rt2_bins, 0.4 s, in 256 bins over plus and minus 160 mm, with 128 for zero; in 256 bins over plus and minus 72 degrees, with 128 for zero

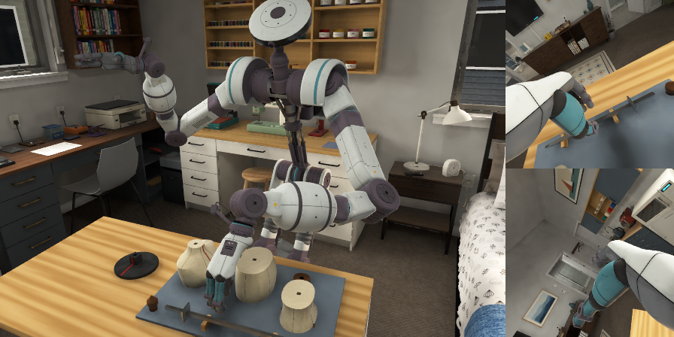R 604 -449 674, 87 49 6, 49 -87 2, 119, tips 21 -14 152, 30 130 154, 6 130 155. L 795 290 114, 2 -6 -100, -95 -30 0, 34, tips 22 -31 153, 30 -85 155, 6 -86 155. Camera 1344 821 754, -74 -57 -35, -60 80 -2

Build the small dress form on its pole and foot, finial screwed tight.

0 128 128 128 128 128 128 0 128 128 128 128 128 128 128 128 128 133 130 112 133 131 127 182 128 128 128 128 128 128 128 128 128
